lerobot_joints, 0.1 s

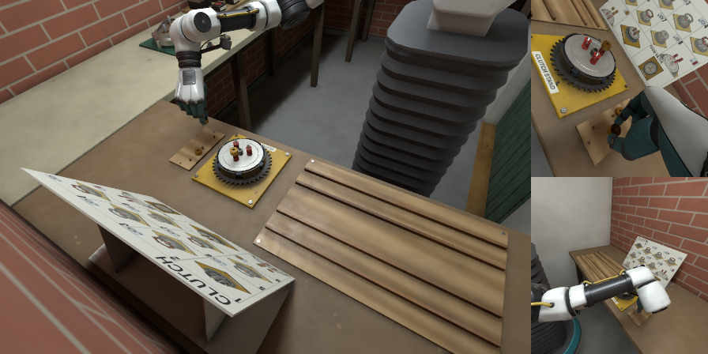R joints 24 51 69 74 -75 -50, 477 -532 73, 0 0 -100, 84 54 0, 7, tips 16 31 124, 15 61 125, 7 45 63, -10 44 56, -22 42 51. Torso joints 424. Base. Camera 917 -18 558, -53 -38 -76, -52 85 -6
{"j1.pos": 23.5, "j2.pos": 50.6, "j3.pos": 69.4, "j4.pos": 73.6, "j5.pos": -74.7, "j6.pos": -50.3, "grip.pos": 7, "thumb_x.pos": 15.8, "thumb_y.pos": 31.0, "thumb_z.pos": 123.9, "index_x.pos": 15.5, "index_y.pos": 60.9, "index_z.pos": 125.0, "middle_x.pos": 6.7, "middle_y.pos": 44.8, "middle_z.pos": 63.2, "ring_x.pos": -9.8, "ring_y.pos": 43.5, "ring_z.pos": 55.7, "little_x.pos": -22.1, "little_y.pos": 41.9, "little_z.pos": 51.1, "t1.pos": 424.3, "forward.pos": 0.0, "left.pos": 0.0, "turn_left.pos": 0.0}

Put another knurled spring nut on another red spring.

{"j1.pos": 27.0, "j2.pos": 49.1, "j3.pos": 74.5, "j4.pos": 73.6, "j5.pos": -82.7, "j6.pos": -50.4, "grip.pos": 0, "thumb_x.pos": 17.0, "thumb_y.pos": 40.0, "thumb_z.pos": 121.3, "index_x.pos": 16.4, "index_y.pos": 52.2, "index_z.pos": 122.2, "middle_x.pos": 6.7, "middle_y.pos": 44.8, "middle_z.pos": 63.1, "ring_x.pos": -9.8, "ring_y.pos": 43.7, "ring_z.pos": 55.4, "little_x.pos": -21.8, "little_y.pos": 42.0, "little_z.pos": 51.3, "t1.pos": 424.3, "forward.pos": 0.0, "left.pos": 0.0, "turn_left.pos": 0.0}
